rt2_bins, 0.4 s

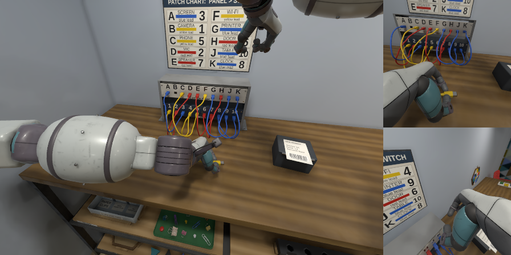R 839 -257 371, 53 9 -84, 18 -98 0, 14, tips 24 34 133, 26 83 135, 9 54 93. L 651 -126 32, 2 -57 -82, -100 -5 0, 1, tips 25 -41 133, 27 -71 136, 9 -54 81. Base. Head -5 34. Camera 263 -7 456, 83 -7 -56, -9 -100 0

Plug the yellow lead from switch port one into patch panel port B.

0 128 128 128 128 128 128 225 128 128 128 128 128 128 128 128 128 119 170 147 129 129 184 255 129 124 127 129 130 127 128 126 126 128 128 128 128 128
